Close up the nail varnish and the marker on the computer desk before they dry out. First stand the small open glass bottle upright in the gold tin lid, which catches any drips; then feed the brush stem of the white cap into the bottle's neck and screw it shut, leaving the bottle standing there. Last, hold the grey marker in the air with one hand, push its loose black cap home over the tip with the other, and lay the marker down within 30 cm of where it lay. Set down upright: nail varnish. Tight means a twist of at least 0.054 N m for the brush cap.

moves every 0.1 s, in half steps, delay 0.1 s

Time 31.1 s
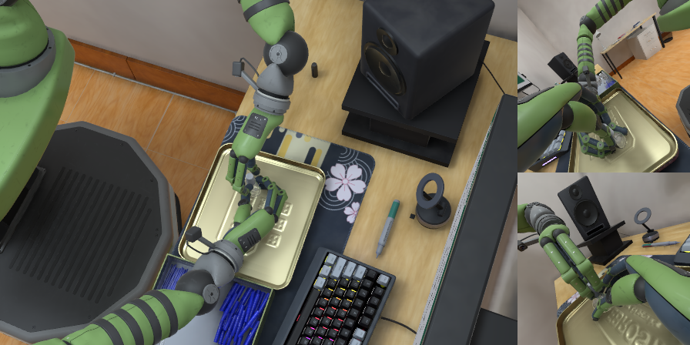C566 R460818384491548587598486518025t515522647i523562644m505564644e374747285 L461809386494596473534528590025t515479647i523439644m506439644e438720500

L486498500498390498500
L486498498498390498500
L487498496498390498500e479408426
L489496496500388498500e492428402
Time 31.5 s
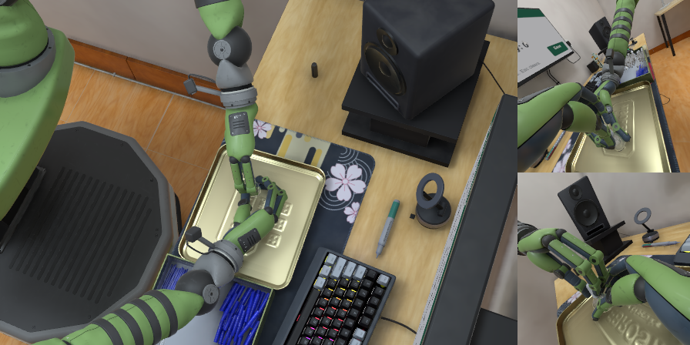C566 R460818384491548587598486518025t515522647i523562644m505564644e374747285 L460809385511596474476528593025t515479647i523439644m506439644e432704496

L492498497502384498500e505454384
L493498497502380500500e517480366
Rm501494498 L493500495504374499500
L493500493504370499500e530526336
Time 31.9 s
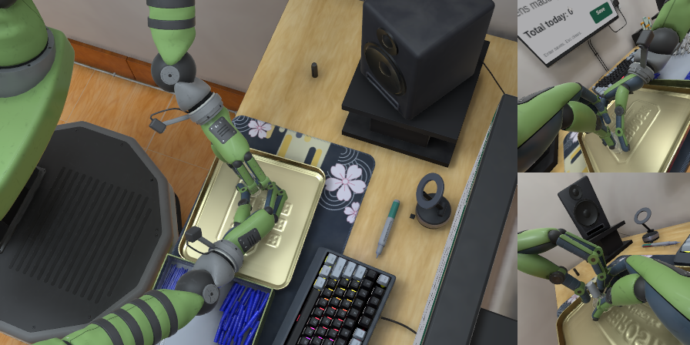C566 R460818384491548587597487518025t515522647i523562644m505564644e374747285 L460809385524596484425528559025t515479647i523439644m506439644e433698477

L493500491504368499500e528544332
L493500491504372499500e523556343
L493498491504390499500e515556368
L493498491504414499500t500497500i500503500m500504500
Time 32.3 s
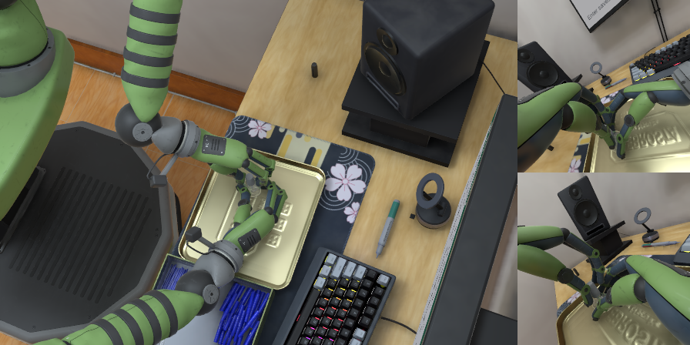C566 R460818384491548587598487518025t515522647i523562644m507564644e374747285 L461809385527596504404527494025t515479647i523439644m506439644e437705453

L495498493504448499500t500495500i500504500m500506500
Lt500495500i500504500
L498498498502490500500t500495500i500504501m500506500
Lt500496499i500504500m500501499
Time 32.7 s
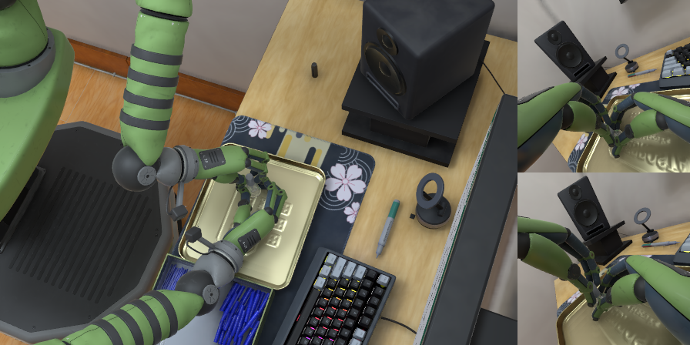C566 R460819383491548587598486518025t515522647i523562644m507564644e374747285 L460809384525596514410528467016t515474647i523443644m506444644e438709446

Lt500496499i500505500m500500499
Lt500499500i500502499m500503499
Lt500494500i499506497m500507498
Lt500488500i498509496m500509497
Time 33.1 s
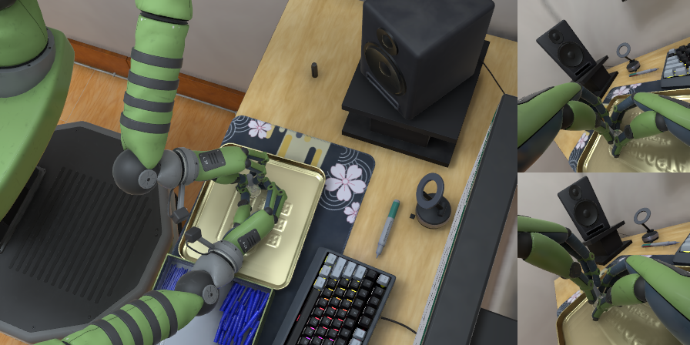C566 R460819383491548587598486518025t515522647i523562644m507564644e373747285 L460809384524596514410528466012t515472646i524445644m506445644e438709445

Rt502513500 Lm500507497
L498500502500506500500t501486500i498509497
L498500502500524500500t501486499m499507497
L497500507500548500500
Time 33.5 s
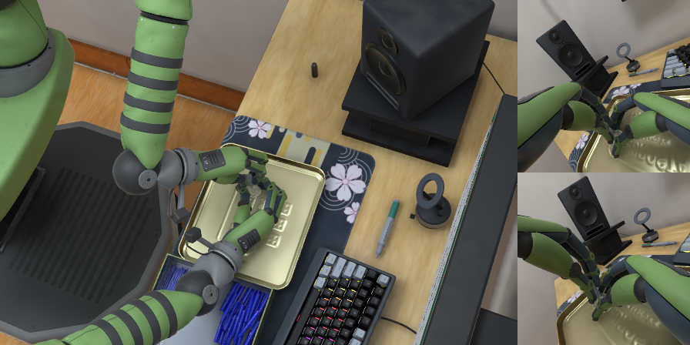C566 R460819383491548587598486518026t515522647i523562644m507564644e374747285 L460809384525596514410528467009t515470647i523446644m506446644e438708446

L498502510500580498500t501485499i498509496e496466583
L498500512498606500500t501487500i499508497e490454621
L498500514498624500500t502485499i498509496e481454646
L498500514500630500500t502482499m500507497e475458659
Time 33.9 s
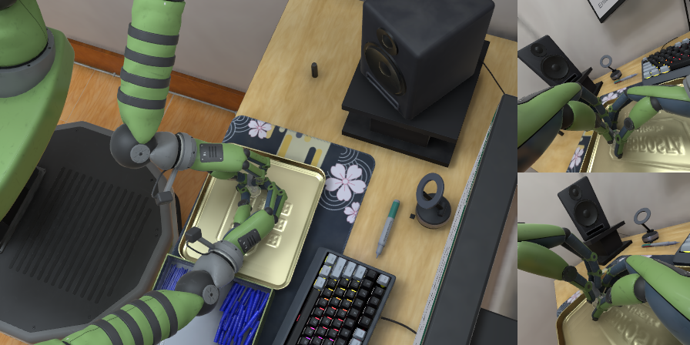C566 R460818383491548587598486517025t515522647i523562644m507564644e374747285 L460809384528596502404528509009t515471647i523447643m506446644e436701462

L500502514500630500500i498509496e473474658
L500500514500626500500e474494649
L502500514498620500500
L504500512498616500500
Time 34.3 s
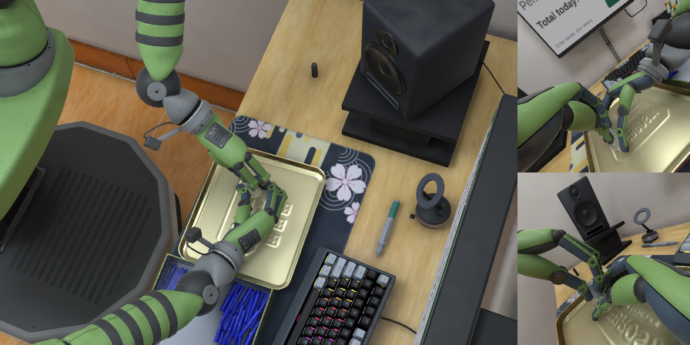C566 R460819383491548587598486517025t515522647i523562644m507564644e374747285 L460809385523596484434528570008t515470647i523447643m505446644e432698486

L508500511498614500500
L510502511500610500500
L512502510500608500500
L511502506500608500500e543622528
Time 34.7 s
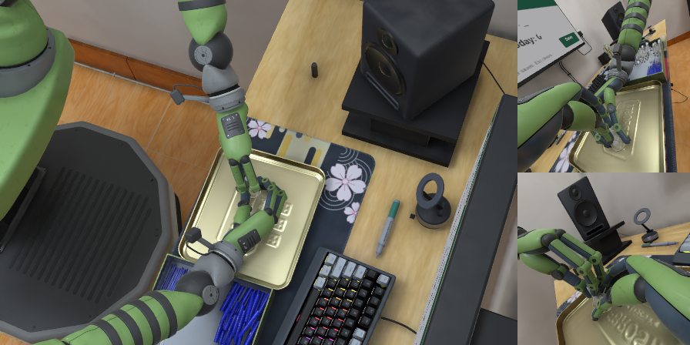C566 R460819383491548587598486517025t515522647i523562644m507564644e373747285 L460809385509596473488527595008t515470647i523447643m505446644e434710501

L513502504498608502500e548606483
L510500502498602502500e547578447
L508500499498588502500e542562431
L506500497500564502500
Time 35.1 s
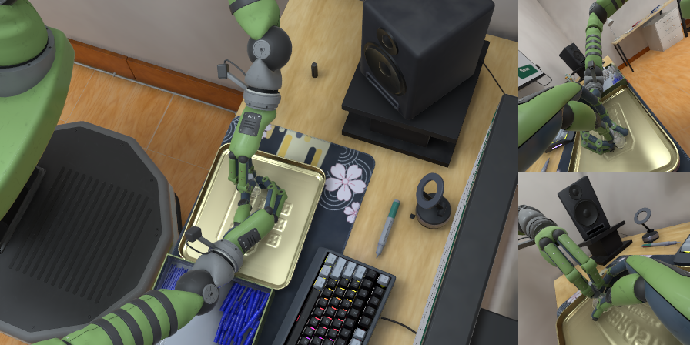C566 R460819384491548587598486518025t516522647i523562644m507564644e374747285 L461809386492596473544527586008t515470647i523447643m505446644e440724496

hold
hold
L498500498500504500500
hold
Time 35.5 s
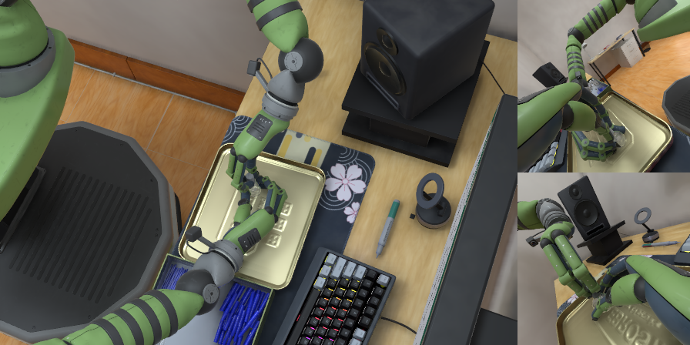C566 R460819384491548587598486518025t516522647i523562644m507564644e374747285 L462809386486596476561528574008t515470647i523447643m505446644e443727492

hold
Lt501488499i499506498m500506498
Lt500497500i500502499m500502499
Lt500501500i500499500m500499500
Lt500501500i500499500m500499500
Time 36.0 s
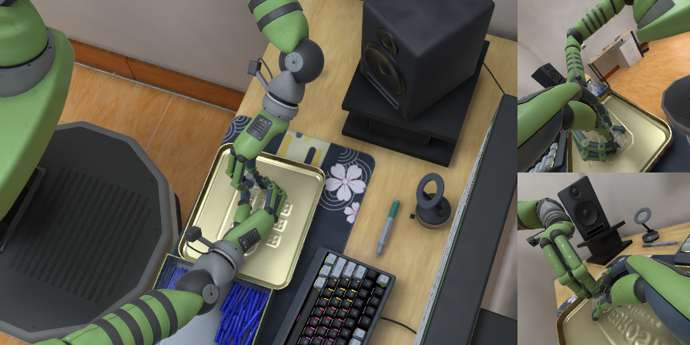C566 R460819384491548587598486518025t516522647i523562644m507564644e374747285 L462809386486596475561528574011t515471647i523445644m505445644e443727492

Lt500502500i500498500m500498500
Lt500502501i500498500m500498500
Lt500506500i500495499m500494499
Lt500506500i500495500m500494499
Lt500505499m501496499
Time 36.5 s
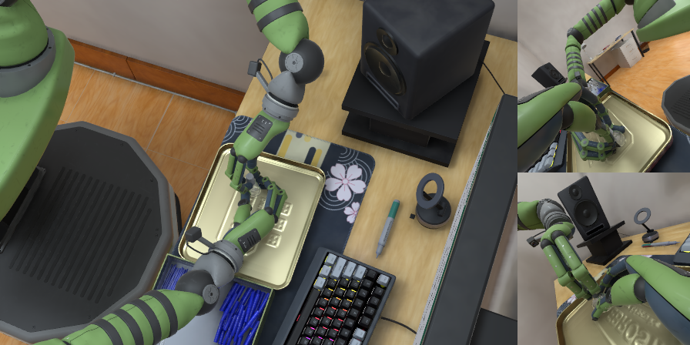C566 R460819384491548587598487517025t516522647i523562644m507564644e374747285 L462809386486596475561528574019t515475647i523442643m505440644e443727492

Lm501499500
L498498500500496500500m500501500
L496498501500478500500m500501500
L494496503500454500500
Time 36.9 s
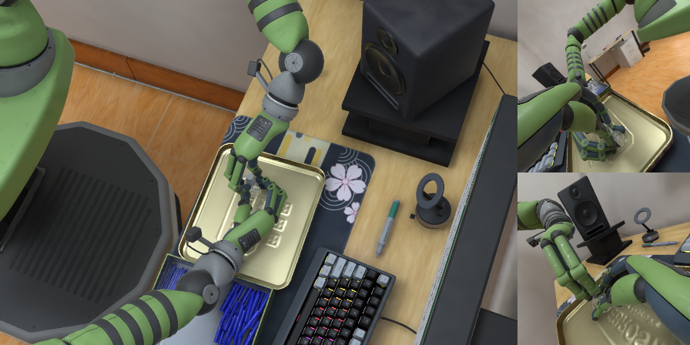C566 R460819384491548587598487518025t516522647i523562644m507564644e374747285 L461809386487596475559528576025t515479647i523439644m506439643e442727492

L492496503500426500500
L488496502500406500500
L488498500500396498500
L486498498498392498500
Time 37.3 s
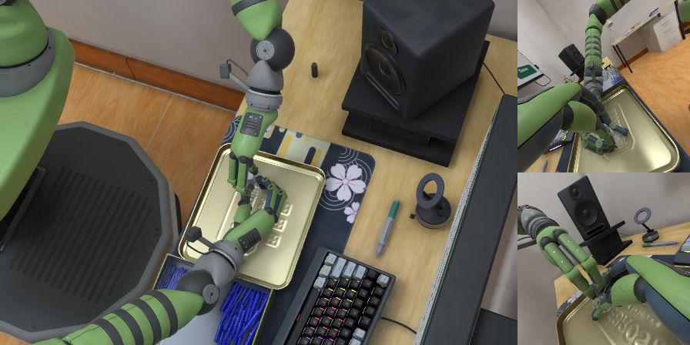C566 R460818384491548587598487518025t516522647i523562644m507564644e374747285 L461809386499596472519527594025t515479647i523439644m506439643e436716501

L486498498498390498500
L488498498498388500500e478414445
L490496498500388498500e490428419
L492498497500386498500
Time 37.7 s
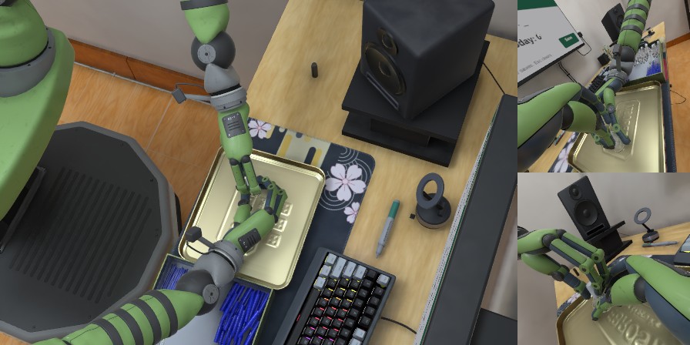C566 R460818384491548587598487518025t516522647i523562644m507564644e374747285 L460809385515596476460528587025t515479647i523439644m506439643e432702495

L491498495502386498500
L491500495502382500500
L493500493504376499500e530518346
L493500491504370499500e530538336
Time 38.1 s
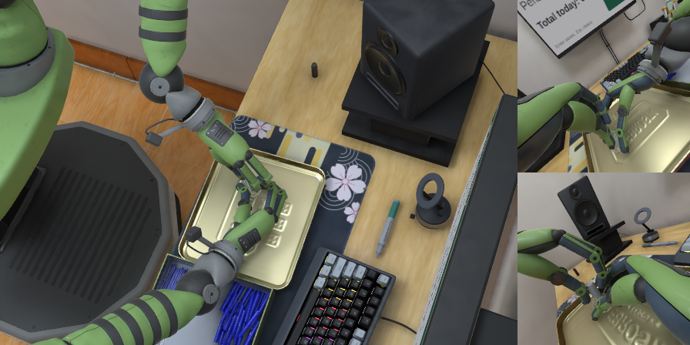C566 R460819384491548587598487518025t516522647i523562644m507564644e374747285 L460809385526596489415528545025t515479647i523439644m506439643e435700475

L494500489504368499500e528556332
L492498489504380499500e518556350
L493498491504400499500e510550379
L493498493504432499500t500495500i500505500m500505500e506540418
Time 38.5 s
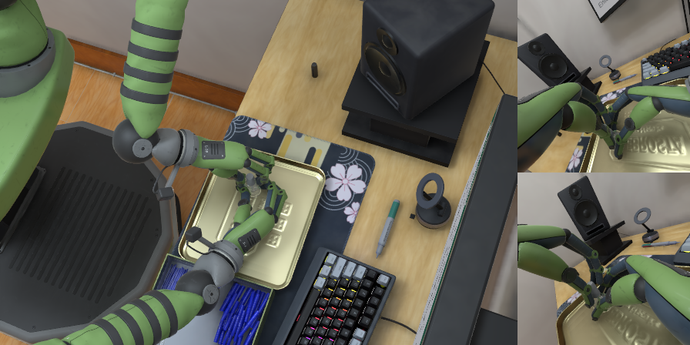C566 R460819384491548587598487518025t516522647i523562644m507564644e374747285 L460809384526596509406527481025t515479647i523439644m506439643e438708452

L495498495504462499500
Lt500495500i500505500m500505500
Lt500495500i500502500m500505500
Li499500500m500505500
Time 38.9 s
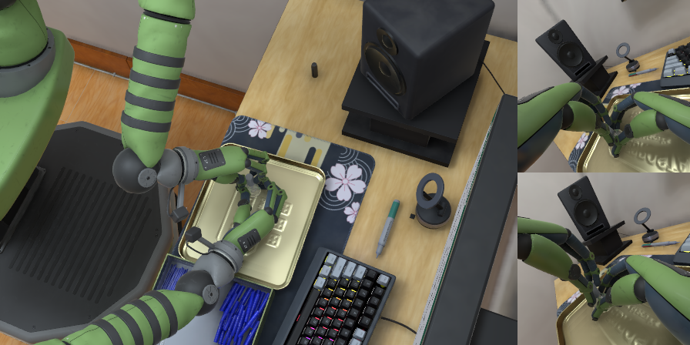C566 R460819383491548587598486518026t516522647i523562644m507564644e373747285 L460809384524596514410528466014t515473647i523444644m506444644e439710446

Lt500496500i500499500m500499500
Lt500496500i499504499m500502499
Lt501488499i499510496m500505497
Lt501479498i498515494m500509496
Lt501486499i498510496m500506497
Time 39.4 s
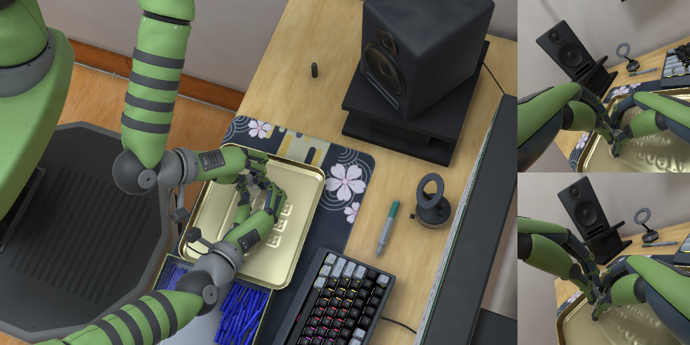C566 R460819383491548587598486518025t516522647i523562644m507564644e373747285 L460809384524596514410528466010t515470646i523445644m506445644e439711446

L498498502500512500500t501485499i498511496m500508497
L497500505500532500500
L497500508498564500500
L498500510498594500500e491456604
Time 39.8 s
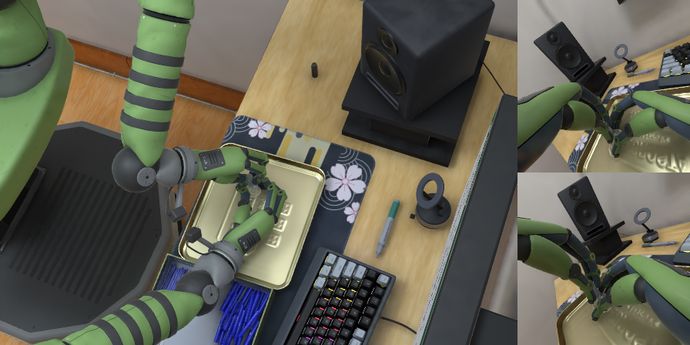C566 R460819383491548587598486518025t516522647i523562644m507564644e374747285 L460809384526596512407528475009t514469646i524446643m507445644e438708450

L498500512498618500500t502484499m499508497e484452638
L498500514500628500500t502481499i497512496e479456659
L498500514500630500500t503478498i497512495m499509496e471466660
L500500514498626500500t503476498i497513495
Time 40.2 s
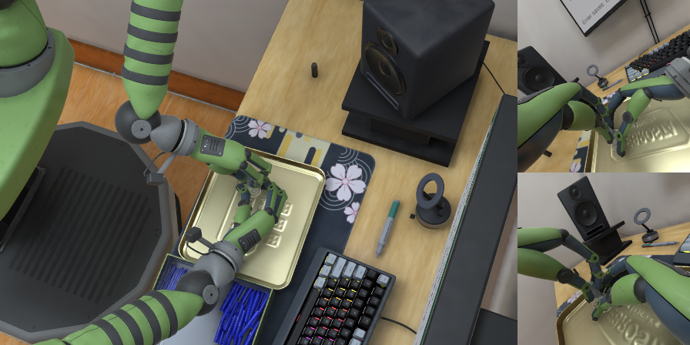C566 R460818383491548587598487517025t516523647i523562644m507564644e374747285 L460809385528596495410528535009t514470646i523447643m506446644e435700473

L502500512498620500500
L504500512498616500500
L505500509500614500500
L507502509500612500500
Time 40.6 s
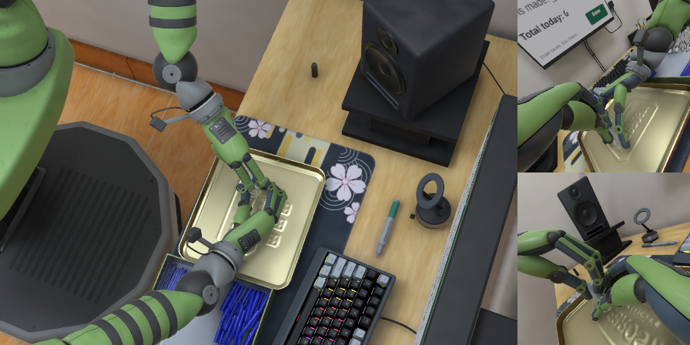C566 R460818383491548587598486517025t516522647i523562644m507564644e373747285 L460809385518596478452528583008t515470647i522447644m505447644e431701492

Ri499494498 L509502509500612500500
L509502509498610500500e537618545
L511502506498610502500e546618507
L510502502498608502500t499477497i498515493m501506497e549594462
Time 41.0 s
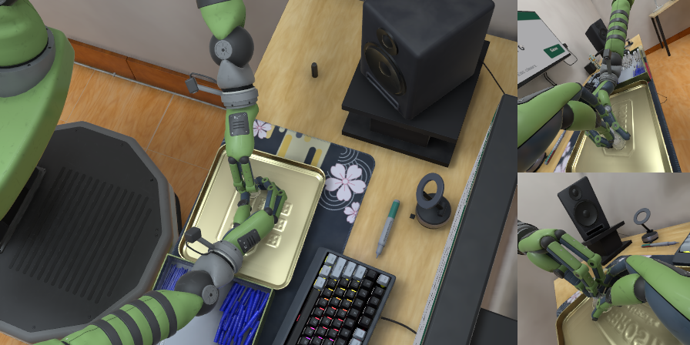C566 R460818383491548587598486517025t516522647i523561644m507563644e373748285 L461809386503596473510527596007t518469647i522446644m505449643e436716501

L508502499500596502500e547570434
L506502497500578502500t495478497m501504498e538548428
L500502498500550502500
Rt498513499
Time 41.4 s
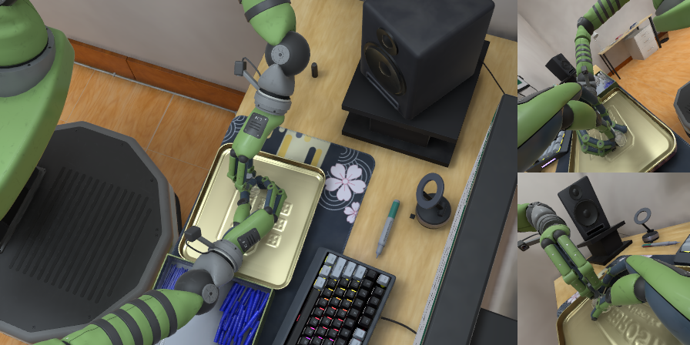C566 R460819384491548587598486517025t517522648i523562644m507563644e373748285 L462809386489596475555527579006t520468647i523444645m505450642e442725492

Lt493479497i497518492m500502499
hold
hold
Ri499495499m499496499 Lt495481498i497517493
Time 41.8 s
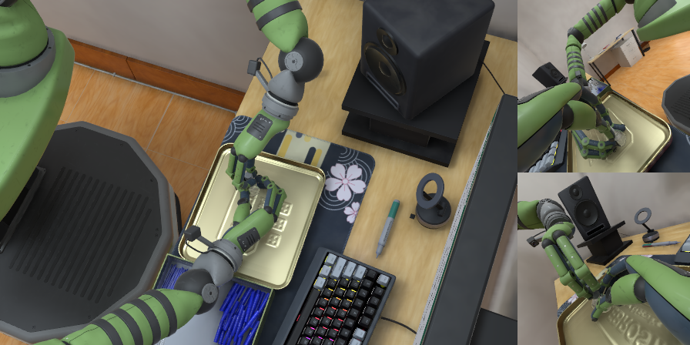C566 R460818384491548587598486517026t516521647i523562644m507563644e373748285 L462809387487596476561527575006t518467647i524444645m505450642e442726491

Rt500506500i500498499m500498499 Lt497491499i498508497m501501500
Rt501500500i500500499m501500500 Lt500501500i499500500m501500500
Rt500499500i500501500m501501500 L495500497t500502500i499499500m500499500
Rt500498500i500502500m500502500 Lt500502501i499498500m500498500
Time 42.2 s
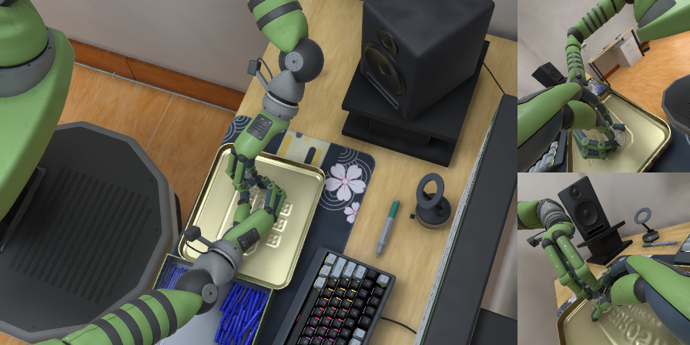C566 R460819384491548587598486517028t517520647i524563643m507564644e373748285 L462809387487596476561527575008t519469647i525443645m505449642e442726491

Rt499498500i500502500 L497500496t500502500i500498499m500497500
Rt499497500i500503500m500503500 Lt500503500i500497499m500496500
Rt499491499i500507500m500507499 Lt498511500i499493499m500489501
Rt499492499 Li499494500m501488502
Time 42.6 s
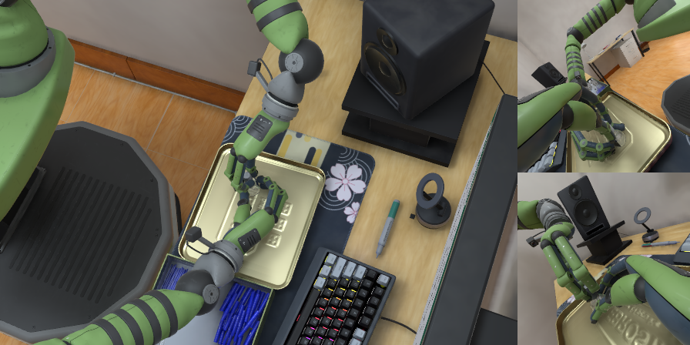C566 R460819384491548587598487518035t516517647i524566644m507567644e374747285 L462810386486596476561528575014t518472647i524439644m505446642e443726491

Rt499495500m499504500 Lt497508500i499498500m501492502
Lm501498501
Rt499499500
Li500501500
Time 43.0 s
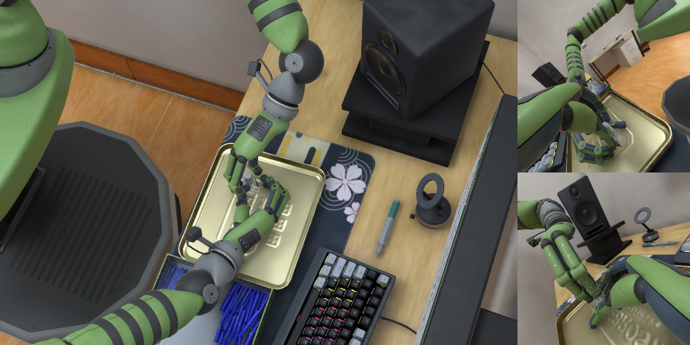C566 R460819384491548587598487518046t515510646i524571644m506572644e374747285 L462810386486596476561528575030t515482647i523436644m506437644e443726491

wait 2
R502490488 L498478500
R508478473 L498452500
R517464453 L500414498502492500500
R522454440 L506386497504480501500
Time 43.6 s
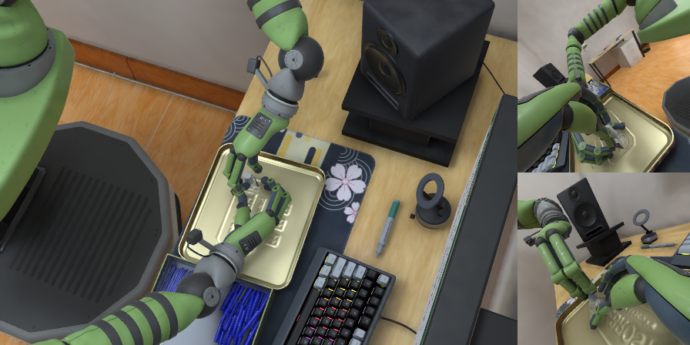C566 R461816380491548587598487518046t515510646i524571644m506572644e373744285 L462804386486596476560527575030t515482647i523436644m506437644e441722491

R519446435496502499500 L521384489511456504500
R511440438490504498500t500502500i500497500m500497500 L538398484515432506500
R496436448479506495500t500505500i500495500m500495500 L559430475519416507500
R482436460467508493500m500495500 L577456471519408507500
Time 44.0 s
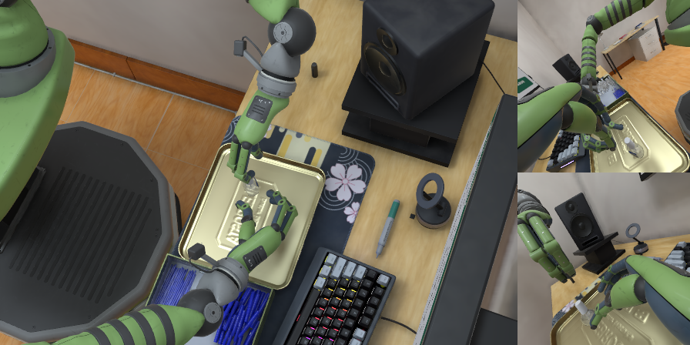C566 R464807370493552585598486516042t515512646i524568644m506569644e371733284 L467787384491597480533522592030t515482647i523436644m506437644e435706491

R468434472460510490500t500505500i500495500m500495500 L588482465519406507500
R458434478456512488500t500502500i499499500m500499500 L594496464519406507500
R453436483456512488500t500507501i499496499m500498499 L596502464521406507500
R451438483456512488500t500502500i500499500m500499500 L598504465521406505500e475440370
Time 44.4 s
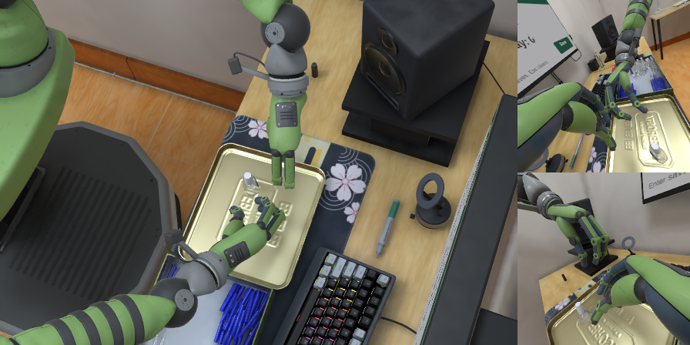C566 R459798365502571571598484513033t515517647i523564643m506566644e361716283 L482786379494599488481511598030t515482647i523436644m506437644e430694479

R451440485456512488500t500507500i500496499m500497499 L598504463521408505500e473454358
R449444485456512488500t500500499i500501500m501500500 L598504465521408505500e476470350
R449446485456512490500t500498500i500501501m500499501 L596508464521410505500e474488336
R447448486458512490500m500500501 L594512464523410503500e474508324
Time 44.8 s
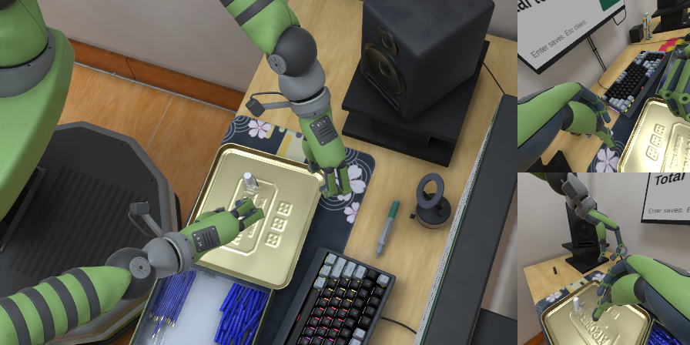C566 R452790361511585551598481511028t515521647i523563643m506564643e351701284 L498787374492600496435498576030t515482647i523436644m506437644e427688456

R447448486458512490500 L595526462520418501500e482538323
R447452484458512488500e447418538 L597542461518430501500
R454456487462510489500e455428539 L593572460514452500500
R462466489469508493500e465444536 L585602459
